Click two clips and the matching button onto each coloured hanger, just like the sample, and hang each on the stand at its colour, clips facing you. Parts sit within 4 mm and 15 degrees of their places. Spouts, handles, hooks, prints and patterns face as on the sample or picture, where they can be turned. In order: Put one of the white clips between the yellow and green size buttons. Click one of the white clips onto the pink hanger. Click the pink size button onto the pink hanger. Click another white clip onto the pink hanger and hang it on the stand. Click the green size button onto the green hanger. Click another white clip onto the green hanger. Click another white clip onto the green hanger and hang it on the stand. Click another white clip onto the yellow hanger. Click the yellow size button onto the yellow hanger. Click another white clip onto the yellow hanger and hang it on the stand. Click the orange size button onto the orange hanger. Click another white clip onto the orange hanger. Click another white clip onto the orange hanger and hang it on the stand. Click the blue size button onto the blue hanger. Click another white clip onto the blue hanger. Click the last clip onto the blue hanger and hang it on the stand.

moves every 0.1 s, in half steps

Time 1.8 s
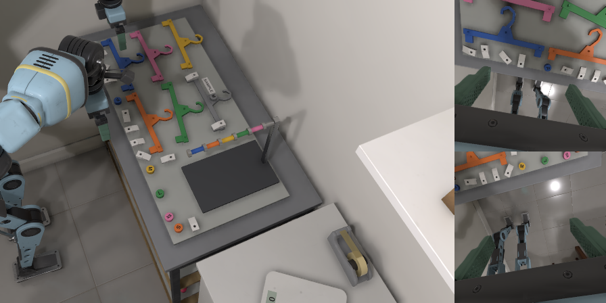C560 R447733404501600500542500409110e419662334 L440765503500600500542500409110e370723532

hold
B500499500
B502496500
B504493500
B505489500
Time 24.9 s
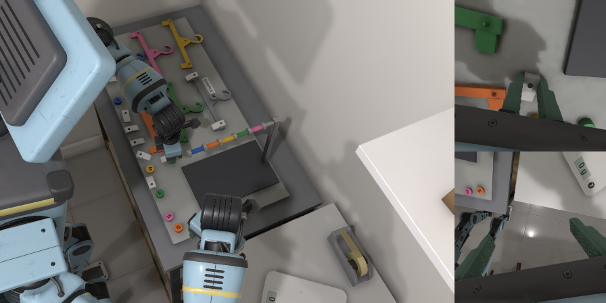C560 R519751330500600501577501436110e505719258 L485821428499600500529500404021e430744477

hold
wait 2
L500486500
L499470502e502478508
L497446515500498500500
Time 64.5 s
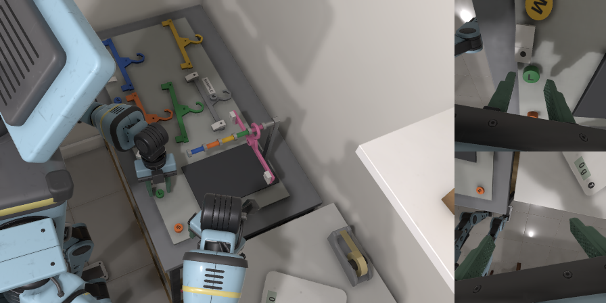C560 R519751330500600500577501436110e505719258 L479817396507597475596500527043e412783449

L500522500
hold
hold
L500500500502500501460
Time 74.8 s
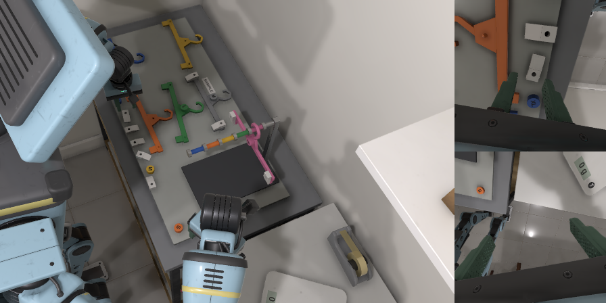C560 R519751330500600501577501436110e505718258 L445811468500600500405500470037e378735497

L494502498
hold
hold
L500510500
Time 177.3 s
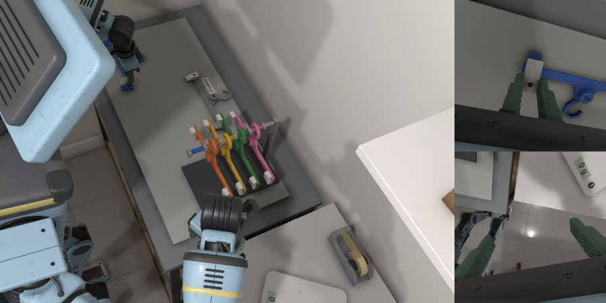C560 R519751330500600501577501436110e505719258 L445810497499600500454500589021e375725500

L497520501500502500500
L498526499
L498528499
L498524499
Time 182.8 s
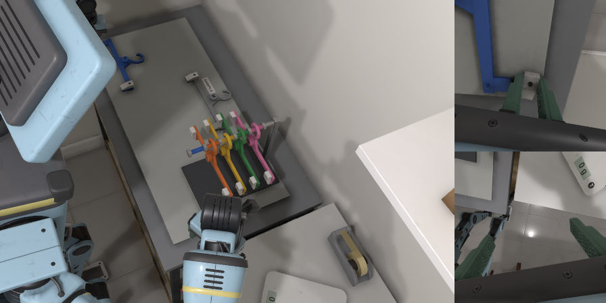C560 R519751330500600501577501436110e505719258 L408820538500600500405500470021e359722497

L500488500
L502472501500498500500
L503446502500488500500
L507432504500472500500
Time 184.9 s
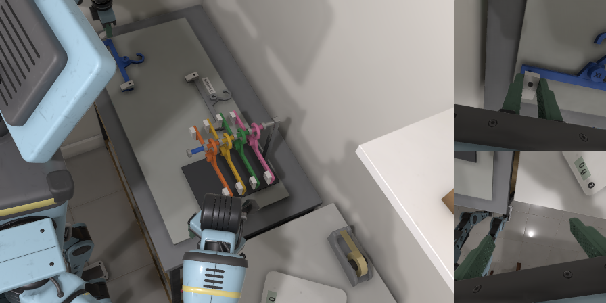C560 R519751330500600501577501436110e505718258 L421810547499600499543500410021e370723499

L498520499502498501500
L499526502
L501528503
L502524501
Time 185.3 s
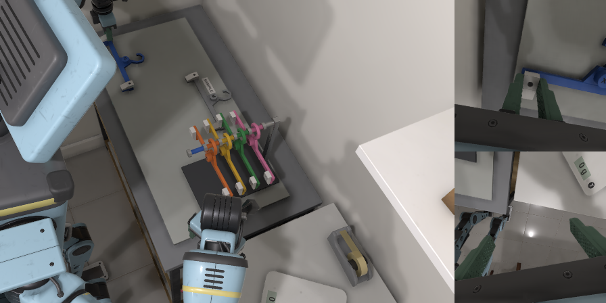C560 R519751330500600501577501436110e505718258 L421815547499600500544500410021e372726499

L502520501
L501516503
L502518501
L500520500
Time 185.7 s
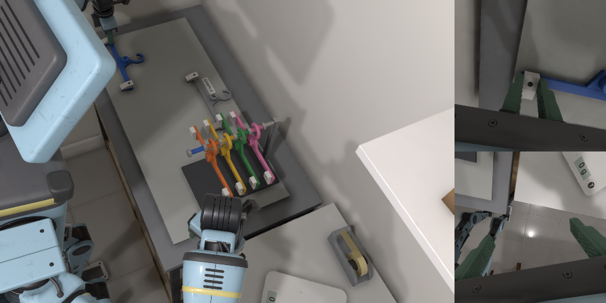C560 R519751330500600501577501436110e505718258 L421818547499600500544500410021e373727499

L500528500
L500532500
L500532500
hold
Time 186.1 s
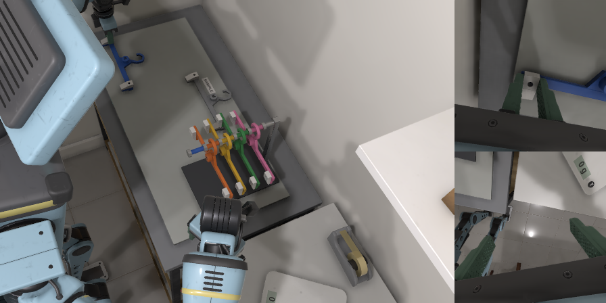C560 R519752330500600501577501436110e505718258 L421818547499600500544501410021e374728499

L500532500
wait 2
L500520500
L500506500
L501480498
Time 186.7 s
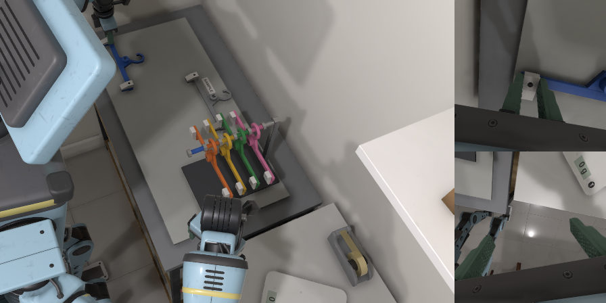C560 R519752330500600501577501436110e505718258 L421818547499600500544501410021e374728499

L504456493501500498500
L518444466504500491500
L532452435508500481500
L543466411512500475500
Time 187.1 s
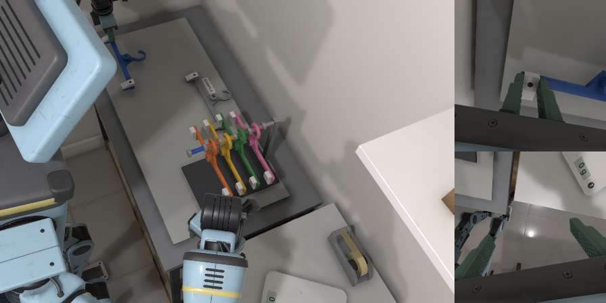C560 R519751330500600501577501436110e505718258 L425809540505600504544501410021e364722499

L553476396513500470500
L557482387512500467500
L559482383513500466500
L559484383515500467500
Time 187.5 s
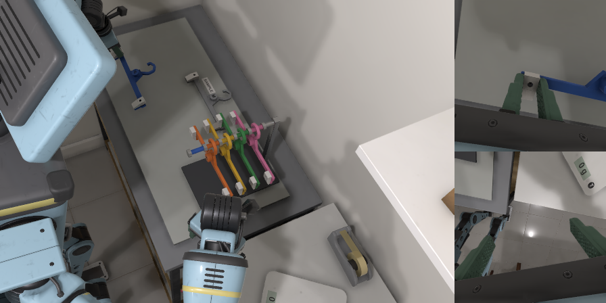C560 R519751330500600501577501436110e505718258 L436804517528595515545501411021e353717496

L559484383515500467500
L558482382515500467500
L557482384514502468500
L558482385515500467500e544532510
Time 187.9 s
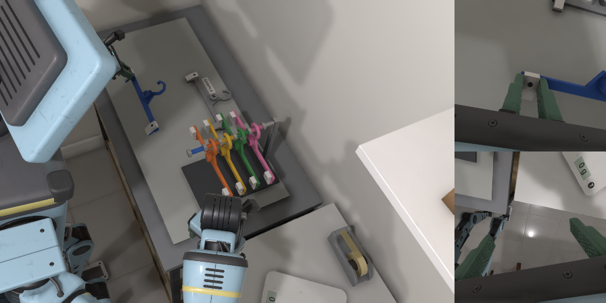C560 R519751330500600501577501436110e505718258 L448800492549583526545502411021e355720496

L558480385513500466500e564544509
L560476386515500464500
R500504500500500500500 L555480385515500467500
L557476384516500465500
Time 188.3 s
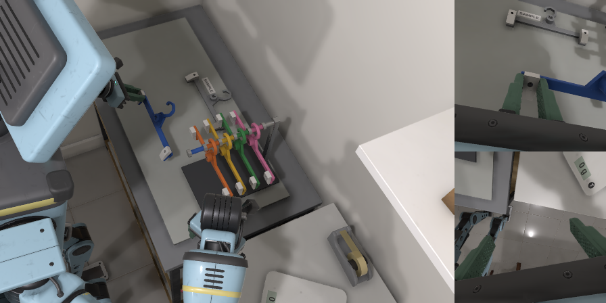C560 R519751330500600500577501436110e505718258 L459797470566567534545500411021e371733498

L557476384516500465500e608600469
L555480385516500470500e613600453
L558482385513500473500e613596436
L560488386509500480500e607586423
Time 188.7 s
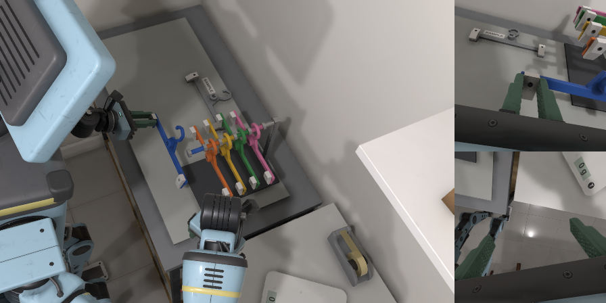C560 R519751330500600500577500436110e505718258 L473791442580544541546500411021e395754488

L563490388506500484500e606572414
L568492392507500486500e599558410
R500500500 L572488397508502484500e591542407
L566468434512502475500e568516435
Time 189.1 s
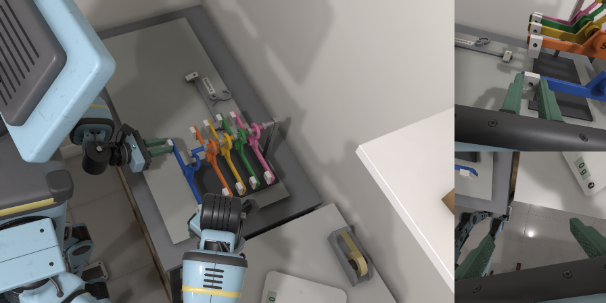C560 R519751330500600501577500436110e505718257 L488789419585531543546500411021e416767468

L551448481518502462500e540496476
L537448510520502460500e520486499
L522462515516502470500e503494502
L512478508508500484500e494502501
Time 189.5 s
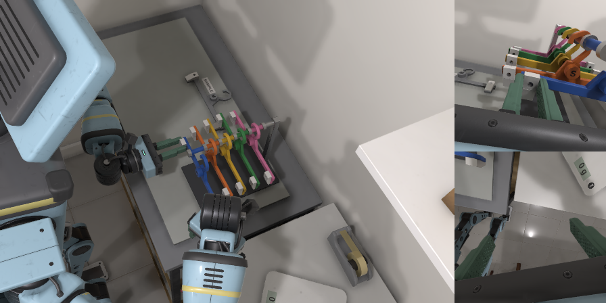C560 R519751331500600501577500436110e505718258 L496779418589503545545500411021e422766465

L503494502502500494500
hold
hold
L493496510
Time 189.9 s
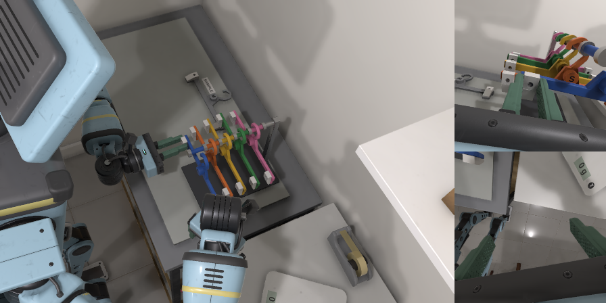C560 R519751330500600501577500436110e505718257 L497778418589500545545500411021e421767465

L489490519499500502500
L485490529
L483496532
L484508530
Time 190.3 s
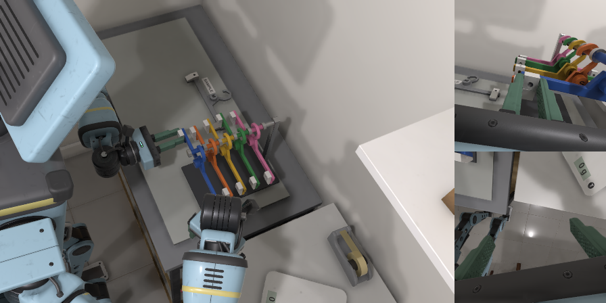C560 R519751330500600501577500436110e505718257 L494777424589501545545500411021e417765470

L489518524e482492519
L493522514e491496510
L496522507
L498522503
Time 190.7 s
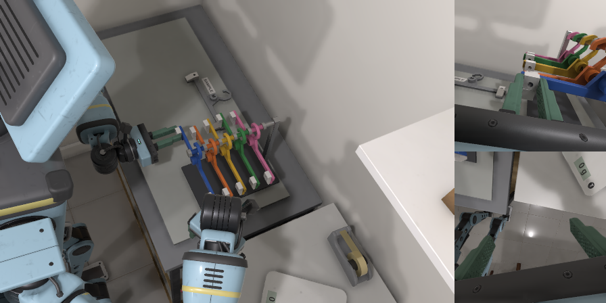C560 R519751330500600501577500436110e505718257 L492781427589501545545500411021e414764472

L500514500
L500508500
L500504500
hold
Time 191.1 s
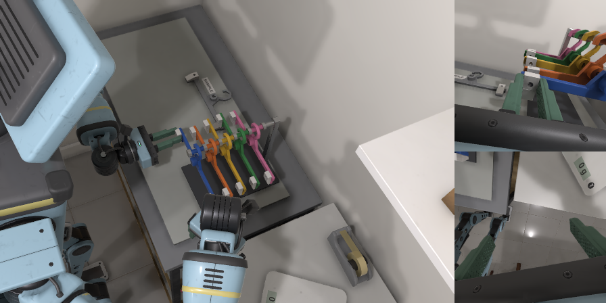C560 R519751330500600501577500436110e505718257 L492783427589501545545499411021e414765472

hold
L499502502501502503522
hold
hold
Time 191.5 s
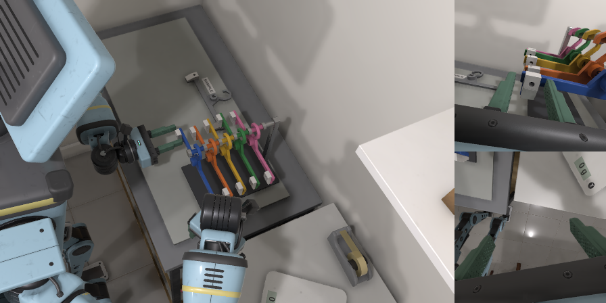C560 R519751330500600501577500436110e505718258 L492783427590501544544499410042e413765473

hold
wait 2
L487500494
L472500488500498500540
L446502488500500500540
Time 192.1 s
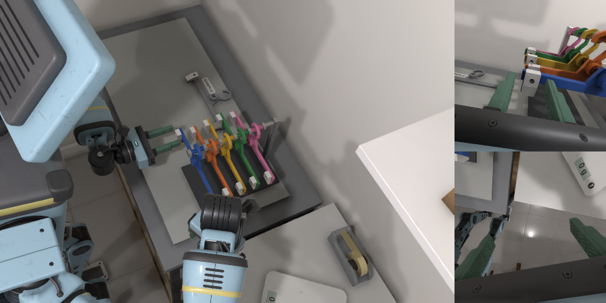C560 R519751330500600501577500436110e505718257 L489783426590502545545500410046e412766472

L426500499500500500540e431530506
L423500540501500498540e399512531
L430500578501500498535e400472558
L443498592e415446566
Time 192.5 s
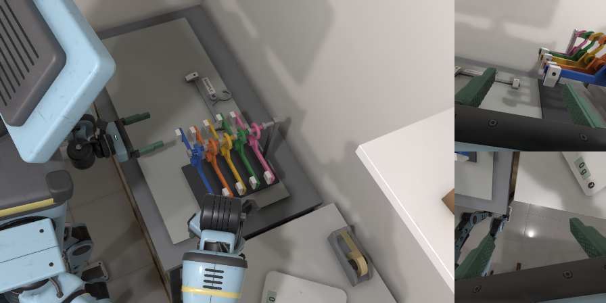C560 R519751330500600501577500436110e505718257 L474783434590501544544500410104e395766479

L451502583e427444555
L467500560
L480498537
L490500518
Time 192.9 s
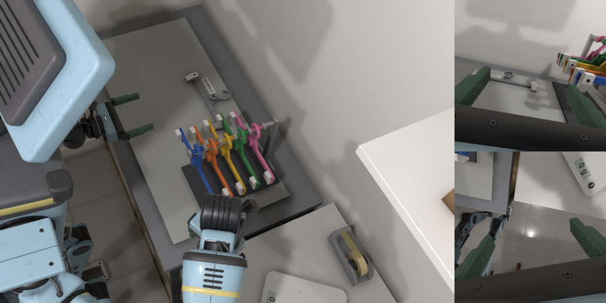C560 R519751330500600501577500436110e505718257 L466783447590501544544499410110e383757488

L497500505
hold
hold
hold
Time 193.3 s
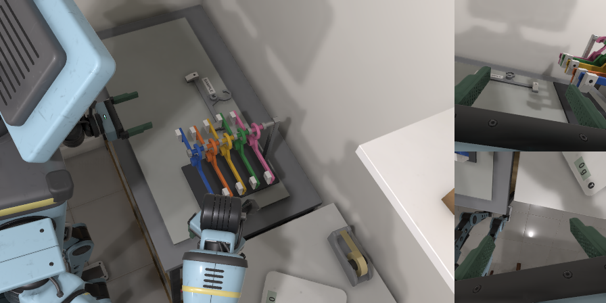C560 R519751330500600501577500436110e505718257 L465783448590501544544499410110e382756488

hold
hold
hold
hold
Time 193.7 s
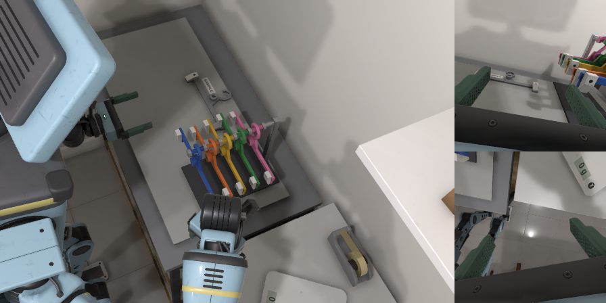C560 R519751330500600501577500436110e505718257 L465783448590501544544499410110e382757488

done
